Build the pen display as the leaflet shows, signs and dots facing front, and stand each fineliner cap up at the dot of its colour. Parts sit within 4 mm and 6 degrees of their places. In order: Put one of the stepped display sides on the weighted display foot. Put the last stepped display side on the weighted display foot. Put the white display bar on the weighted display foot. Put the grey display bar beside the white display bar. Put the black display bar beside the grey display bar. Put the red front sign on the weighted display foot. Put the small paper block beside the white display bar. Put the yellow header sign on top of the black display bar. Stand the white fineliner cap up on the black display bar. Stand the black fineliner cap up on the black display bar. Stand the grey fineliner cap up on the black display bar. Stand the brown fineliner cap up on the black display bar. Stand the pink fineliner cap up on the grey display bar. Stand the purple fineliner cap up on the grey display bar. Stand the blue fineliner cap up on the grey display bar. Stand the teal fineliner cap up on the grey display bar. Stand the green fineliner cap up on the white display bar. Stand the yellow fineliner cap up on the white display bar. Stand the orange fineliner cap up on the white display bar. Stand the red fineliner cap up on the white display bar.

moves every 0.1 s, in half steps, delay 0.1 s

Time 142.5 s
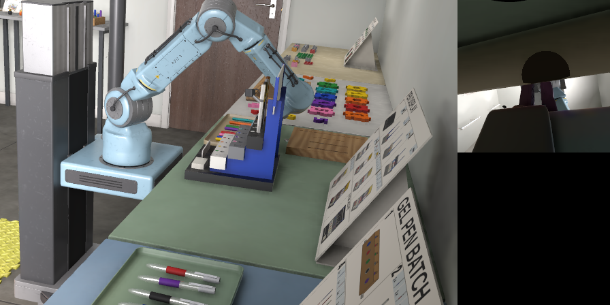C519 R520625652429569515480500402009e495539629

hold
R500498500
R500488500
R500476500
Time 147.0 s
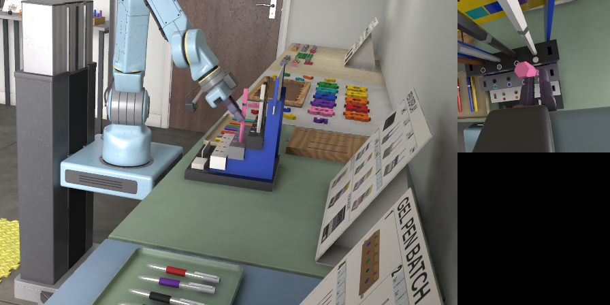C519 R516590572567573488483500401008e440515636

R499512502
R499512502
R500510500
R500510500
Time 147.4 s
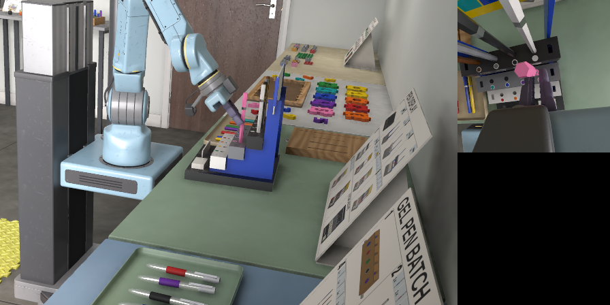C519 R515593572567573488483500401008e440515635

R500508500
R500504500500500500511
hold
hold
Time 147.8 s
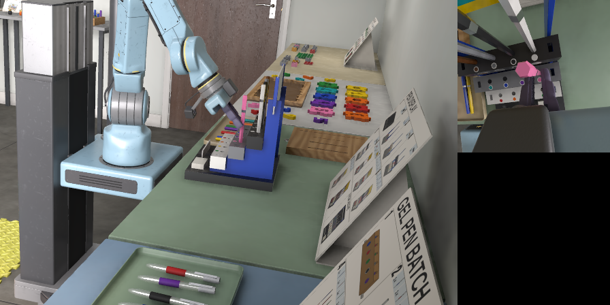C519 R515594572567573488483500401020e440515634

hold
hold
R501500503
R502498505
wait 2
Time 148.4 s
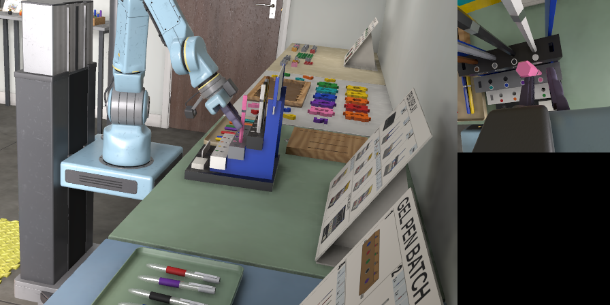C519 R516594572567573488483500401020e440515635

hold
R487488503
R478476509501500503500
R476470535503500513500
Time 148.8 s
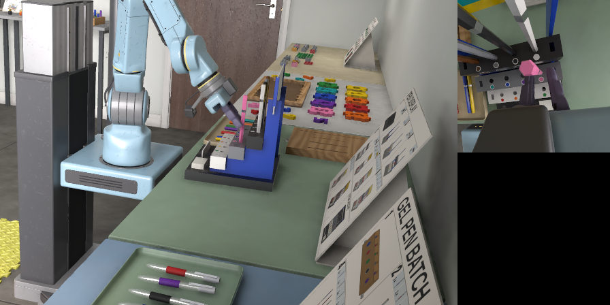C519 R514592573567573488483500401020e439514638

R482472563506500525495
R495490591510500538500
R508514606512500548500
R516528613512500553500
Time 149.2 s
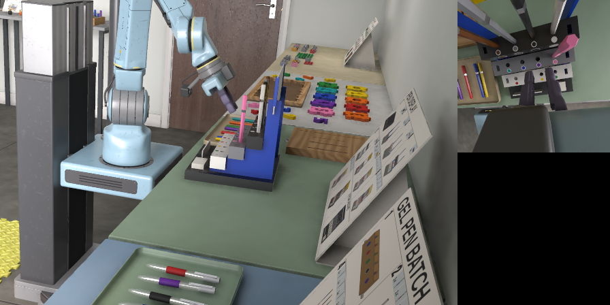C519 R511589588550586493483501401015e441512652

R518530618511500554500
R519534619511500554500
R519536619511500554500
R519536619511500554500e551514447
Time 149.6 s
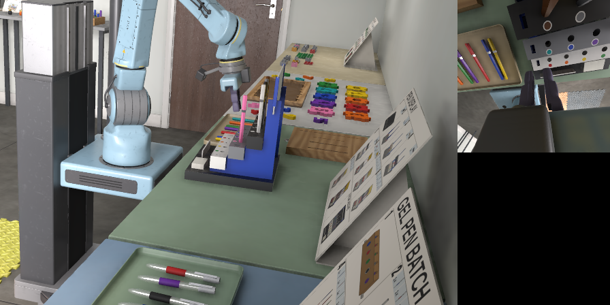C519 R515595614512599500482502402015e446512651

R521538620510500556500e568522435
R522538618511500554500
R523540621511500554500
R520540617511502554500
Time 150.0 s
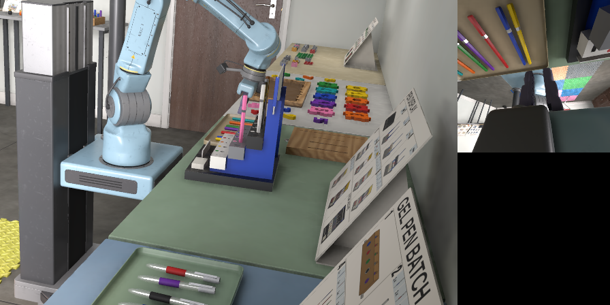C519 R518602636477597506480502402015e458516642

R521544615510500552500
R520546608509500549500
R518546598509500545500
R514540567507500530500
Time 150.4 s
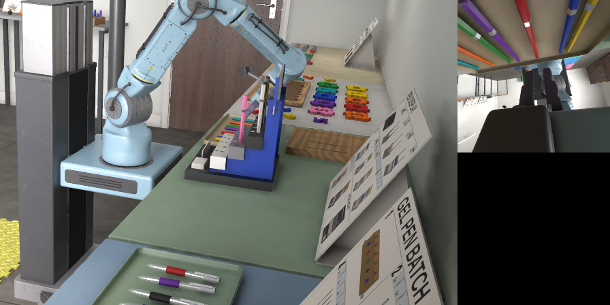C519 R523613664438577513479500402015e491533636

R506532538505500518500
R502520514e526522493
hold
R500500500
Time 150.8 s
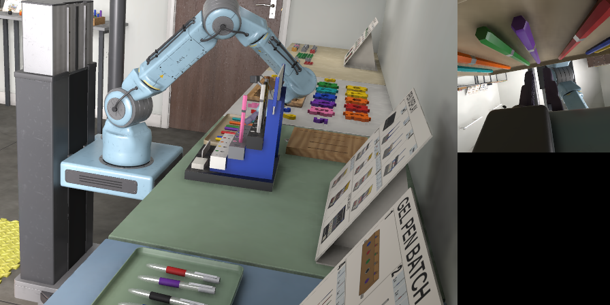C519 R524619671429569515479500402015e498539636

R500500500500500500500
R500500500
hold
R500508500
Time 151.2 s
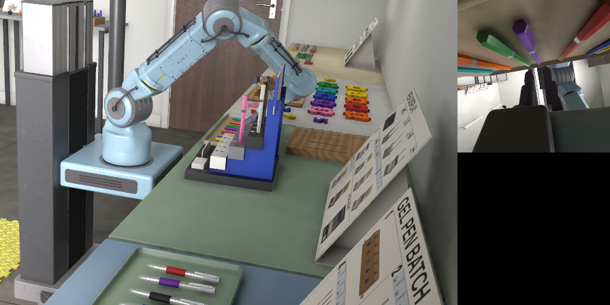C519 R524619671429569515479500402015e498539636

R500520500
R500528500
R500528500500500500497
R499518497
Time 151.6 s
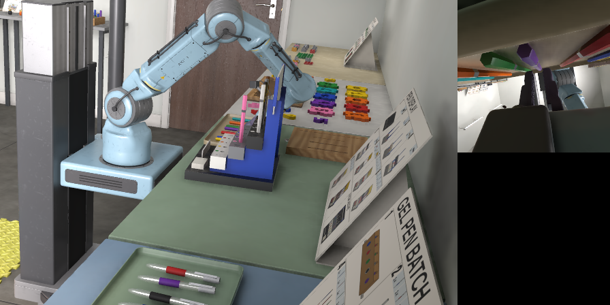C519 R524624671429569515479500402012e501541635

R500506496
hold
R501500498
R500500500500500500489
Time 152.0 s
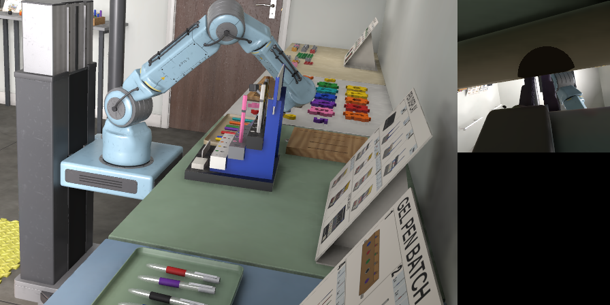C519 R524625671429569515479500402012e501542635

hold
hold
hold
hold
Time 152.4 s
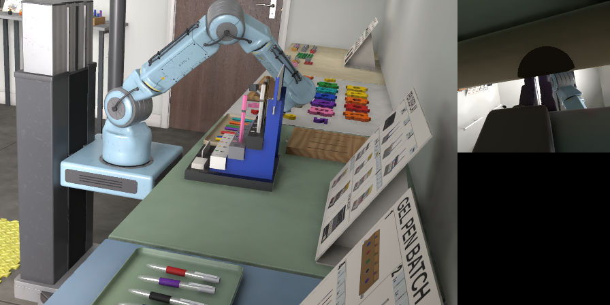C519 R524625671429569515479500402009e501542635

R500490500
R500478500
R500472500
R500472500
